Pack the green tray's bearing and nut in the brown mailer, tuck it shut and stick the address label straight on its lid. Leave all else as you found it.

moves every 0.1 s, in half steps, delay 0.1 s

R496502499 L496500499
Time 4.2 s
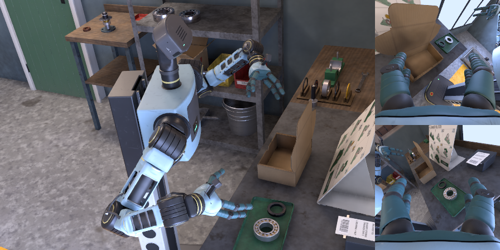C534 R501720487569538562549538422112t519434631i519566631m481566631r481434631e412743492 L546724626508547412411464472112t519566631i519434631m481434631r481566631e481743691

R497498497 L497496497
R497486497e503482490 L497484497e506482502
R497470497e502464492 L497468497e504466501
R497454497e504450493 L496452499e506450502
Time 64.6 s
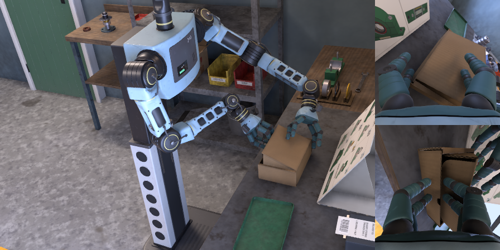C534 R545771612562571467563430467024t518480631i519520631m481519631r481480631e447737588 L578766601469553421413450501100t518558631i519442631m481442631r481558631e542713695

R481492507496502492500i500527499m500517500 L494504506499502496500
R465486499492500487500i500525498m500514499 L491506508499506491500m500501501
R447478488491500482500i500521498m500510499 L491508510496508486500
R431468458489500480500m500499500 L488510511493512481500
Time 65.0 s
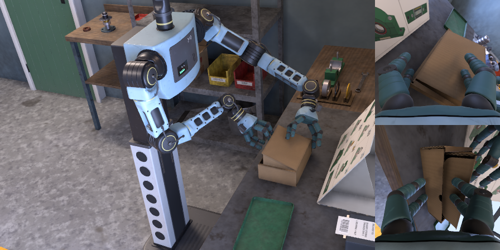C534 R541770612565567465560426469050t518470631i519536630m481535631r481470631e444737588 L578766601469553421412452502100t518558631i519442631m481442631r481558631e542713695

R424460428489502480500m500495500 L488512511492514479500r500499500
R427454404489500480500i500494501m500493500e418486407 L491510510491516476500
R436454390489500482500i500484502e423476398 L491510508491516476500
R462460379491500482500i500483501e442468398 L491510508493516477500m500500499r500498500
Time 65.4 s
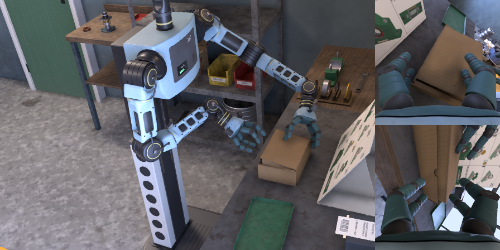C534 R530763600572558462551418473059t518470631i519545630m481532631r481470631e431737577 L576768603469553421408462511100t518558631i519442631m481443632r481559631e541714697

R487466372490502484500i500488500e459464403 L493510508492514479500
R512472368490502484500i500494500 L495508509493512481500m500499499
R523474365490502484500 L498508508494510486500m500499500
R530476363492500485500 Lr500499501
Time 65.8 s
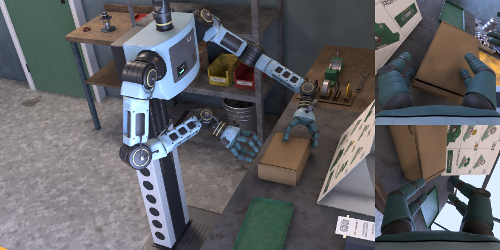C534 R528758579577549459543413477045t518470631i519531631m481530631r481470631e422731560 L575769604469553421406473519100t518558631i519442631m481443631r481558631e541715698

R530476363492500485500i500499500 L499500502501500498500
R532478363492500485500e494450431 L503492497505492510500
R532478363492500485500 L509484492509486519500r500498501
R532478363492500485500 L512478487511480526500
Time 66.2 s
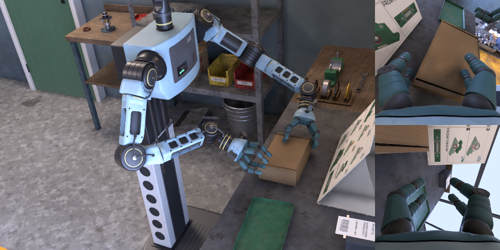C534 R534754555581540458535408481045t518470631i519530631m481530631r481470631e420723548 L576769604469553421406472518100t518558631i519442631m481442631r481558631e541715698

R530478363492500485500 L513474485513478531500r500501500
R528478362492500487500 L510470488513478531500
R529478365492500487500 L505462491514480529500
R529478365492500487500 L494444498514488517500
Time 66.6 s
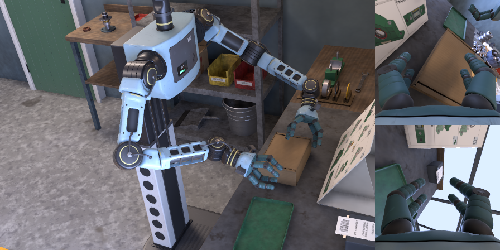C534 R540750528585530456527405486044t518470631i519530631m481530631r481470631e420715538 L578764601469554421412452502100t518558631i519442631m481442631r481558631e543712696

R529478365492500485500e521486479 L481428507514498502500
R529478367494500486500e528492486 L468412515514506490500e523460555
R527478372493500487500 L461408519514510483500e520454557
R522484396495500490500 L463418518511512485500e518456543
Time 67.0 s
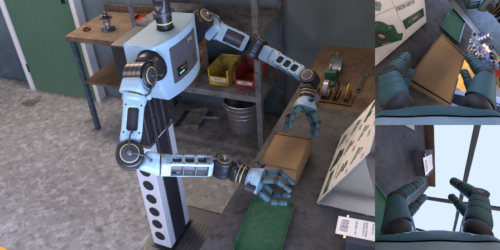C534 R545747508587522456520402490044t518470631i519530631m481530631r481470631e423713536 L575753602470560426412453498100t518558631i519442631m481442631r481558631e545709702

R515490423496500492500 L470440516508510488500
R509496459 L482464509
R503496482 L492482506
hold
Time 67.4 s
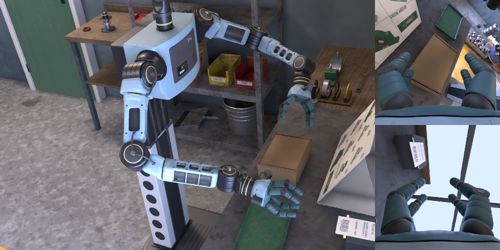C534 R548745495588518455515402491044t518470631i519530631m481530631r481470631e427715536 L571743604471565430409459500100t518558631i519442631m481442631r481558631e547702709

L497498503
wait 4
R501498504498500499500
hold
hold
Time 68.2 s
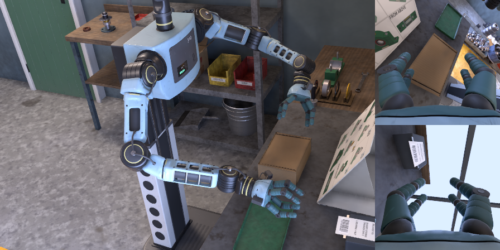C534 R548745495588517455515402492044t518470631i519530631m481530631r481470631e428715536 L571743605471565430409459500100t518558631i519442631m481442631r481558631e547702709

hold
hold
B504500502
B514502509
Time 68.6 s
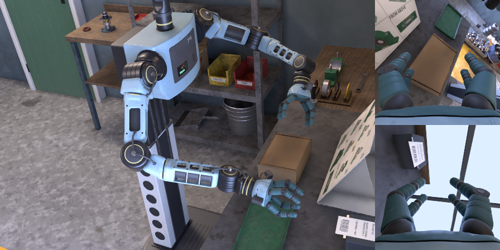C534 R549744495588517455515401492044t518470631i519530631m481530631r481470631e428715536 L571743605471565430409459500100t518558631i519442631m481442631r481558631e548702709

B526504516
R508502500 B533505520
B531505519
B521504514
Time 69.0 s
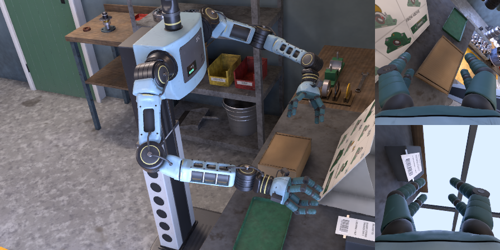C534 R570745496590518460516402493044t518470631i519530631m481530631r481470631e446715532 L586743607474565429409459495100t518558631i519442631m481442631r481558631e556702710

hold
hold
hold
hold
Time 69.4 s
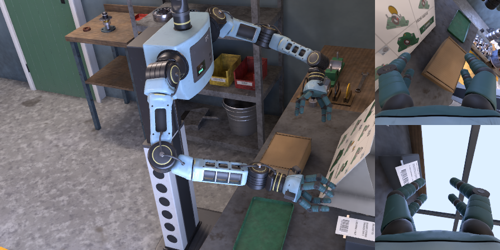C534 R572744498590517461516401493044t518470631i519530631m481530631r481470631e448715531 L587742609475565428409459494100t518558631i519442631m481442631r481558631e557702712

hold
hold
hold
hold
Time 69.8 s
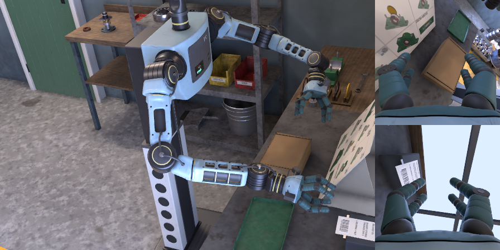C534 R573745497590517461516402493044t518470631i519530631m481530631r481470631e449715531 L588743608475565428409459494100t518558631i519442631m481442631r481558631e557702711

hold
hold
hold
hold
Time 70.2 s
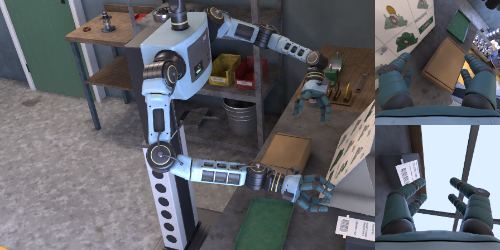C534 R572744497590517461516401493044t518470631i519530631m481530631r481470631e449715531 L587743608475565428409459494100t518558631i519442631m481442631r481558631e557702711

hold
Re502516515
Re501532532
Re503544545
